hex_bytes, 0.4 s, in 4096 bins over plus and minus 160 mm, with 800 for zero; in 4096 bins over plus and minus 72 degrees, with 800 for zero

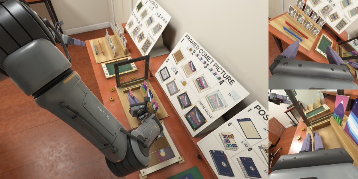R -16 757 533, -39 28 88, 92 22 34, 15. L -355 635 900, 76 53 37, 60 -34 -73, 94. Base. Camera 807, 0 78 62, 100 1 0

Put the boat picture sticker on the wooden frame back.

8138037F9800800800FFF800800800800800800000800800800
